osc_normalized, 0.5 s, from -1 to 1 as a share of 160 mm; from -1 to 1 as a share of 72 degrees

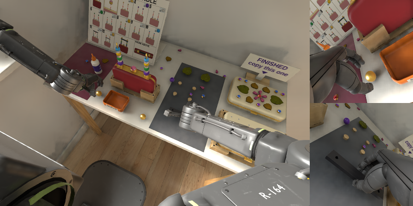R 482 -243 35, 0 0 -100, 100 0 0, 15, tips 13 25 104, 20 52 106, 5 52 105, -9 35 47, -18 35 43. L 425 165 41, -1 0 -100, -99 -17 1, 45, tips 13 -11 104, 20 -68 105, 6 -68 105, -8 -34 55, -18 -33 50. Base. Camera 149 -220 644, 47 17 -87, 41 -91 4

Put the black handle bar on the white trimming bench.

[-0.001, 0.000, -0.090, 0.000, 0.000, 0.000, 1.00, 0.000, 0.000, 0.000, 0.000, 0.000, 0.000, 0.000, 0.000, 0.000, 0.000, 0.000, 0.000, 0.000, 0.000, 0.000, 0.000, 0.000, 0.000, 0.000, 0.000, 0.000, -0.12, 0.000, 0.000, 0.000, 0.000, 0.000, 0.000, 0.000, 0.000, 0.000, 0.000, 0.000, 0.000, 0.000, 0.000, 0.000, 0.000, 0.000, 0.000]
